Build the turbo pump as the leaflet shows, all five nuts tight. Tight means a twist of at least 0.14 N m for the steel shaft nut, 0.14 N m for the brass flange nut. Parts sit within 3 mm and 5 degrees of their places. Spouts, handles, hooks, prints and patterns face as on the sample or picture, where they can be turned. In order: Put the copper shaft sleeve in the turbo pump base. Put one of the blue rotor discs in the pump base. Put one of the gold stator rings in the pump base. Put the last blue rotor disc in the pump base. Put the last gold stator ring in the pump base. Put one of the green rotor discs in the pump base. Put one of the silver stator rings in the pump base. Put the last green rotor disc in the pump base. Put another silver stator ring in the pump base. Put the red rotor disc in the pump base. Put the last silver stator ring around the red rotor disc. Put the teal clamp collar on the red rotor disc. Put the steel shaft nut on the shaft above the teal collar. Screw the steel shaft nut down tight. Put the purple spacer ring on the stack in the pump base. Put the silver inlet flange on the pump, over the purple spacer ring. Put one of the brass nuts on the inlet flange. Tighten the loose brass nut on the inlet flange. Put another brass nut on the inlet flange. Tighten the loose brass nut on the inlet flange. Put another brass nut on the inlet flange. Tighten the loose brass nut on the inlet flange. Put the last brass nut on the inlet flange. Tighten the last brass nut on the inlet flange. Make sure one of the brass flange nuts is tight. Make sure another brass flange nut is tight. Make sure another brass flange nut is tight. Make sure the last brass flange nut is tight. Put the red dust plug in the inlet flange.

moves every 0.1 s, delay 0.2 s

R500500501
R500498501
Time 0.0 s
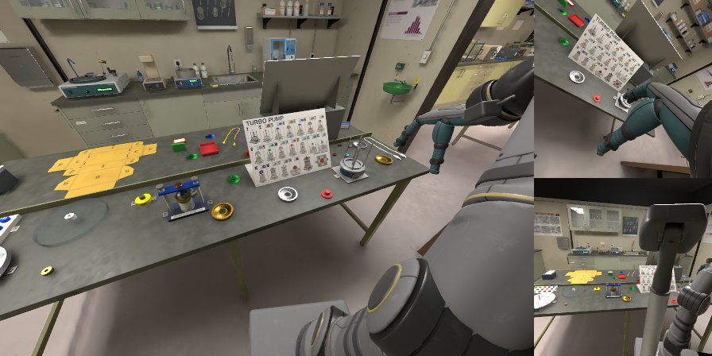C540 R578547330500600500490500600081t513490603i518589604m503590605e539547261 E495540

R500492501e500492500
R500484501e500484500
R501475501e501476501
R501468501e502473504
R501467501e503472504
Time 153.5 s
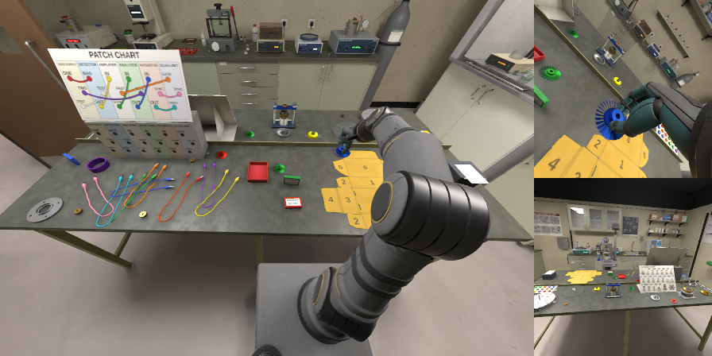C550 R572607380500600506500494600017t513524604i517554605m504552605e549546280 E500550

B499458500
Rt501508498m500498500 B499453499
Rt501507498i500494498 B499448499
Ri500494499m500499500 B498443499
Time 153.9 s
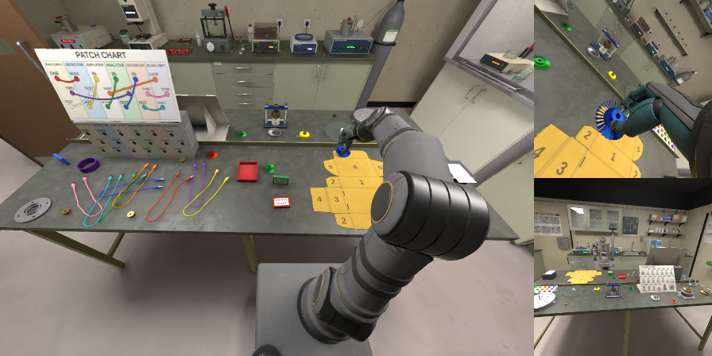C550 R572607380500600506500494600016t513524604i517554605m504552605e549546280 E500550

Rt501506499i500495499 B498438499
Rt501505499 B498434498
Rt501504499i500496499 B498431499
Rt500503499i500497499m499500500 B498428499
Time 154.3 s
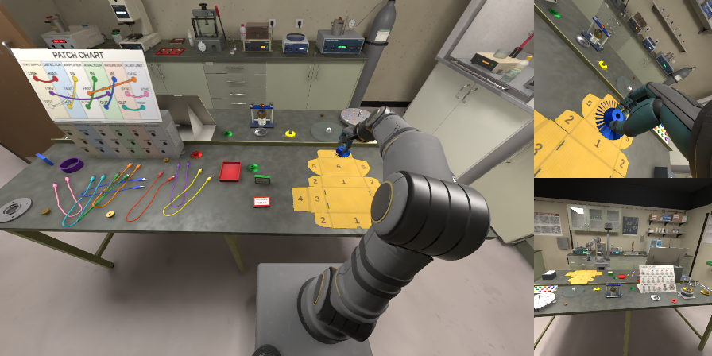C550 R572607380500600506500494600017t513524604i518554605m504552605e549546280 E500550

B498425499
B498422498
Rt501506499i500496499m500499499 B498421498
Rt501509498i499494498m500498499 B498421499
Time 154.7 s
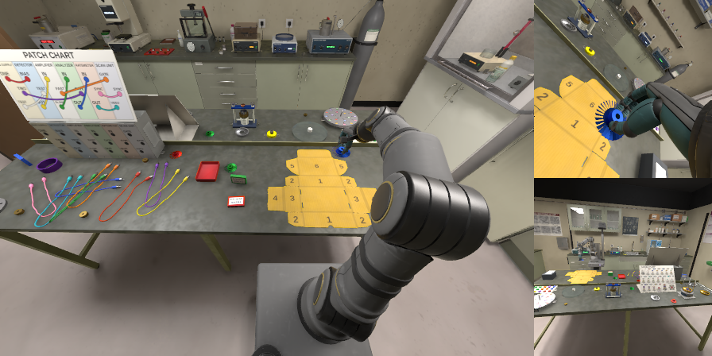C550 R572607380500600506500494600017t513523604i518554605m503552605e549546280 E500550

Rt501510498 B498421499
Ri499493498m500498499 B498421499
B498421498
Rt501508498 B498422498
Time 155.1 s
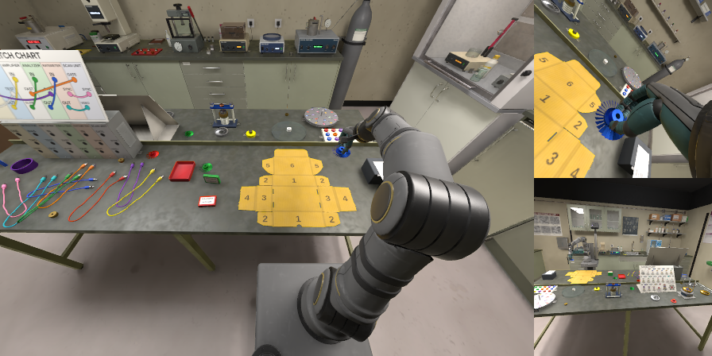C550 R572607380500600506500494600016t513524604i517554605m503551605e549546280 E500550

Rt501507498i500494498m501499500 B498424498
Rt501506499i500495499 B498427499
B498430499
Rm500499500 B498434499
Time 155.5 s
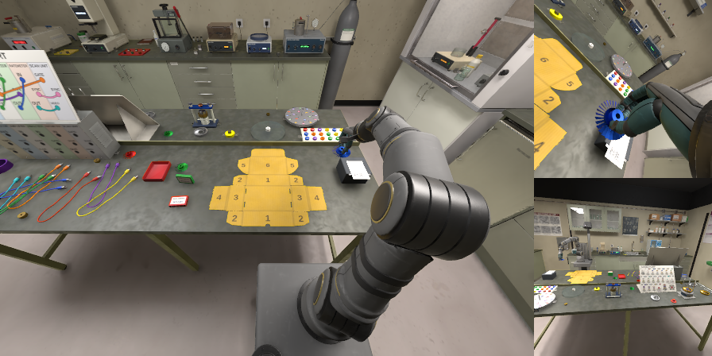C550 R572607380500600506500494600016t513524604i517554605m503551604e548546280 E500550

Rt500505499i500496499 B498438499
Rt500503499 B499442499
Ri500497499 B499446499
Rt500502499m499500500 B499451499
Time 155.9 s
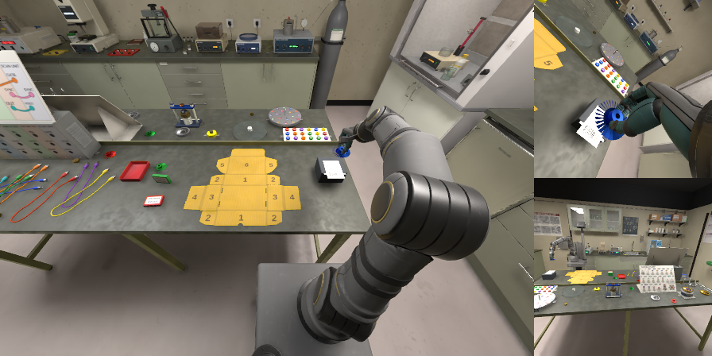C550 R572607380500600506500494600017t513523605i518554605m504552605e548546280 E500550

Ri500498500 B499457499
Rt501504499 B499463499
Rt501508499i500495499m501499500 B499470500
Rt501507499 B499476500
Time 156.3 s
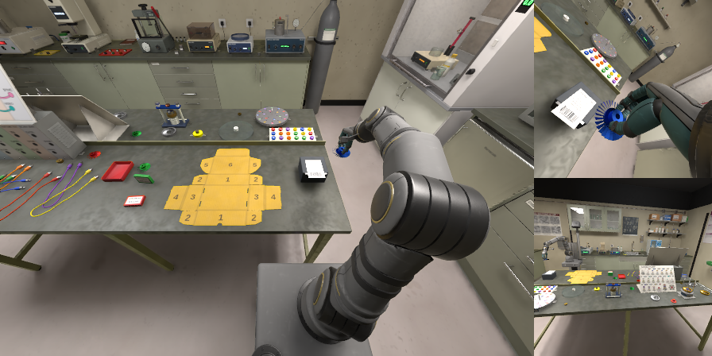C550 R572607381500600506500494600018t513522604i518554605m503552605e548546280 E500550

Rt500505499 B499482500
Rt500503499i499496498 B500488499
Ri499497499
Rt501503499
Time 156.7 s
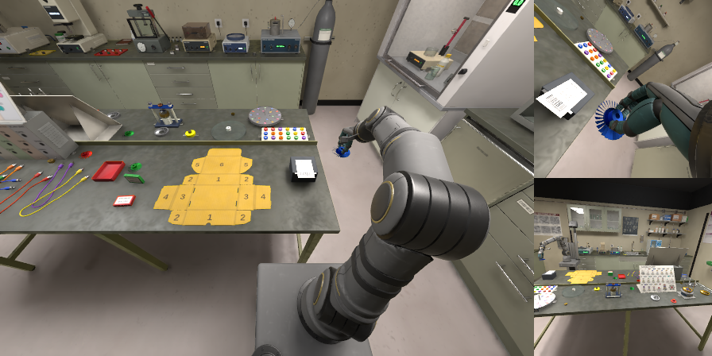C550 R572607380500600506500494600017t513524604i518554606m504552605e548546280 E500550

hold
Rt501505499i500496499
hold
Rt500506499
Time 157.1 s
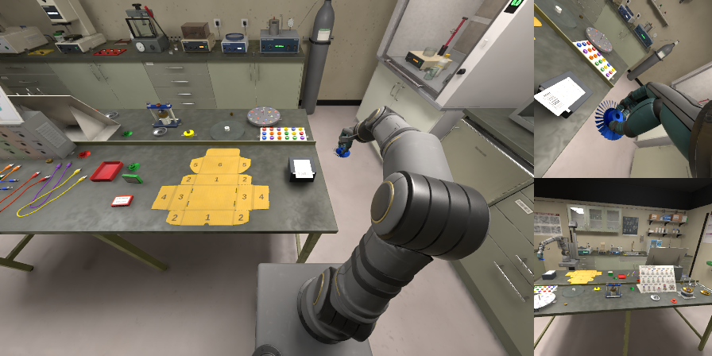C550 R572607380500600506500494600017t513523604i517554605m504551605e549546280 E500550

Rt500505499
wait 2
Rt500504499 B500499501
B500495506
B500489513
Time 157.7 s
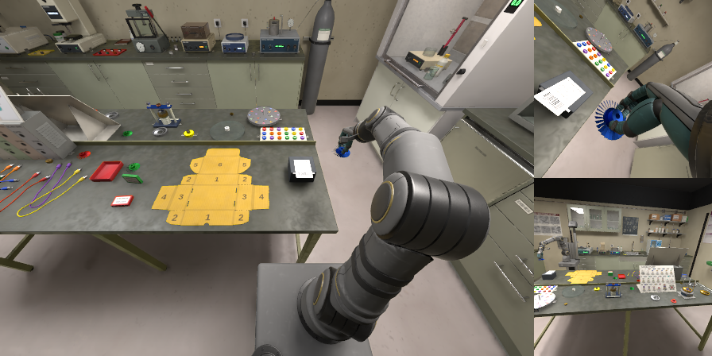C550 R572607380500600506500494600017t513523604i518554605m504551605e548546280 E500550

B500483521
B501478528
B501472534
B502466541
